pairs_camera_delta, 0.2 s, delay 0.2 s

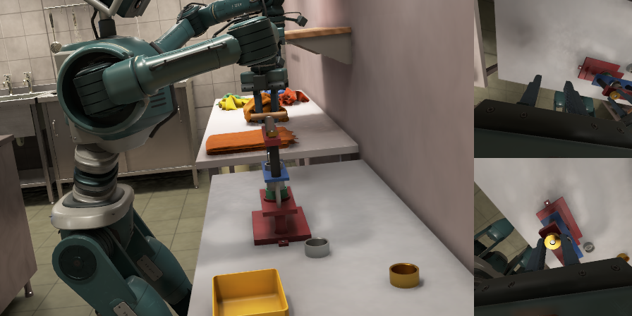R 79 -101 1415, 11 97 22, 94 -3 -33, 27. L 118 -252 1612, 11 97 22, 1 22 -97, 42. Base. Camera 496, -11 -97 -22

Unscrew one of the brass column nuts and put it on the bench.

R: position x=+1 y=-6 z=+0 rotation rx=+0.5 ry=+0.5 rz=+0.0 grip=+15 | L: position x=+0 y=+0 z=+0 rotation rx=+0.0 ry=+0.0 rz=-0.1 | base forward=+0 left=+0 turn_left=+0.0
